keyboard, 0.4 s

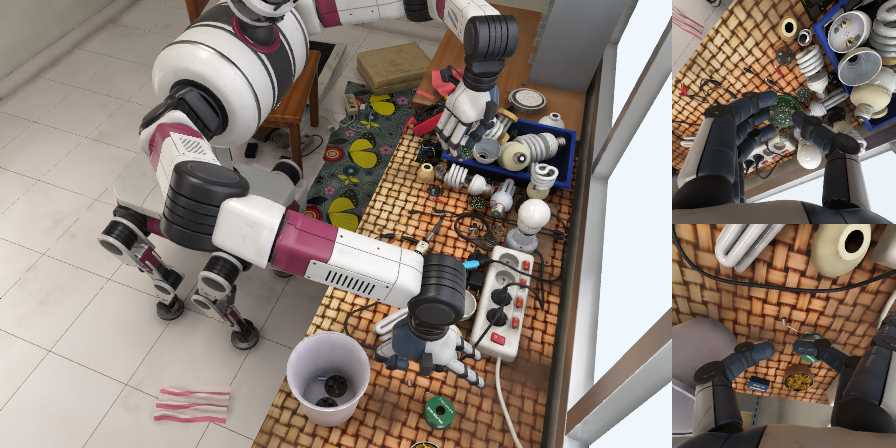R 128 777 347, -1 100 0, 100 1 -7, 18, tips 0 -19 129, 23 103 129, 0 17 130, -23 103 129. L 255 666 768, 0 100 0, 90 0 44, 25, tips 0 18 144, 23 -16 145, 0 -24 147, -23 -16 145. Camera 844, 0 76 64, 100 0 0

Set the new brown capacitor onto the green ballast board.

R> d1 f24 w1 x1 L> x15
